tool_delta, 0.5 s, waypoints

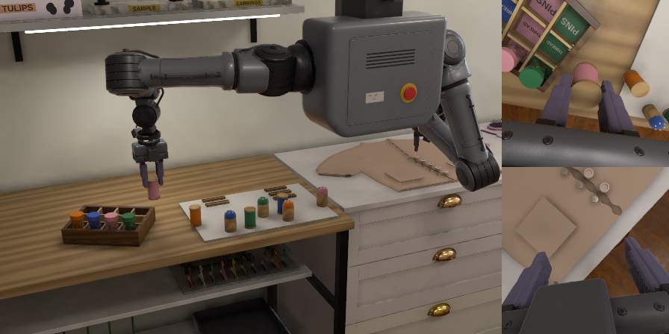R 604 663 1952, 15 88 45, 95 0 -30, 94. L -306 653 1664, 0 100 0, 92 0 39, 35. Camera 812, -1 35 94, 100 2 0

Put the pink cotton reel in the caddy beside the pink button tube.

R500500500500500500500 L531394504500500500497
